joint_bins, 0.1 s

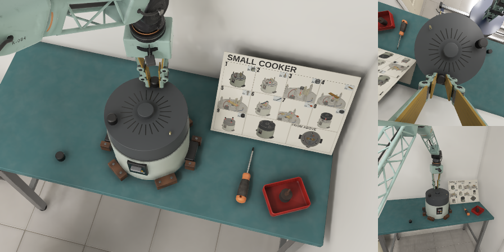R joints 27 45 81 0 53 142, 827 -415 1013, 0 0 -100, -18 98 0, 28. Torso joints 146. Base. Camera 168 -679 2141, 43 10 -90, 24 -97 0

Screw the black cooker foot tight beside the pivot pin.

128 128 128 127 127 155 0 128 128 128 128
